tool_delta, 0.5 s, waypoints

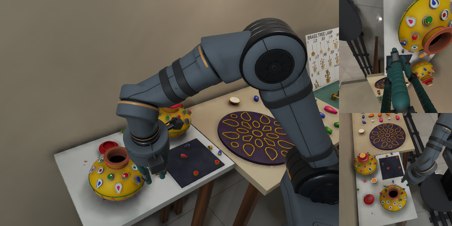R -3 554 469, 11 96 26, -99 8 15, 30. Base. Camera 1426, 4 59 81, 100 -7 0

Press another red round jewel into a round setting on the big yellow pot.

R422398587500529558500 B500500500
